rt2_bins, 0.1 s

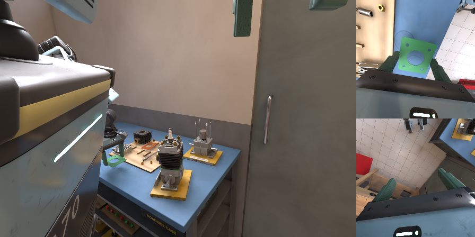R 358 -74 533, 0 0 -100, 0 100 0, 110. L 16 531 66, 0 0 -100, -69 -72 0, 81. Base. Camera 236 -255 489, 12 95 -30, 99 -14 -4

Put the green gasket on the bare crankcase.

0 128 128 128 128 128 128 0 142 129 143 128 128 104 78 128 128 128
